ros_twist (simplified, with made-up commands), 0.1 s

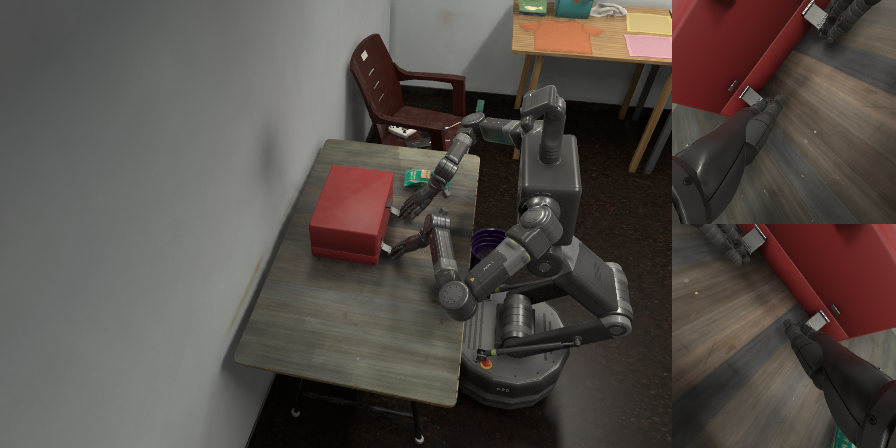R 395 -118 745, -23 -7 -97, 94 25 -24, 29, tips 55 104 74, 26 143 97, 5 153 103, -18 145 98, -40 123 85. L 396 116 745, -23 6 -97, -94 25 24, 29, tips 56 -104 75, 27 -144 97, 5 -152 104, -18 -145 97, -39 -121 88. Base. Camera 316 1461 2257, 20 -68 -71, -97 -24 -4

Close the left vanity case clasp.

right_twist: {linear: {x: 0.001, y: 0.005, z: 0.006}, angular: {x: 0.00, y: 0.00, z: 0.00}}
right_gripper: {position: 0.030}
right_thumb: {thumb_x: 0.000, thumb_y: 0.000, thumb_z: 0.000}
right_index: {index_x: 0.000, index_y: 0.000, index_z: 0.000}
right_middle: {middle_x: 0.000, middle_y: 0.000, middle_z: 0.000}
right_ring: {ring_x: 0.000, ring_y: 0.000, ring_z: 0.000}
right_little: {little_x: 0.000, little_y: 0.000, little_z: 0.000}
left_twist: {linear: {x: 0.000, y: -0.001, z: 0.005}, angular: {x: 0.00, y: 0.00, z: 0.00}}
left_gripper: {position: 0.030}
left_thumb: {thumb_x: 0.000, thumb_y: 0.000, thumb_z: 0.000}
left_index: {index_x: 0.000, index_y: 0.000, index_z: 0.000}
left_middle: {middle_x: 0.000, middle_y: 0.000, middle_z: 0.000}
left_ring: {ring_x: 0.000, ring_y: 0.000, ring_z: 0.000}
left_little: {little_x: 0.000, little_y: 0.000, little_z: 0.000}
cmd_vel: {linear: {x: 0.000, y: 0.000}, angular: {z: 0.00}}
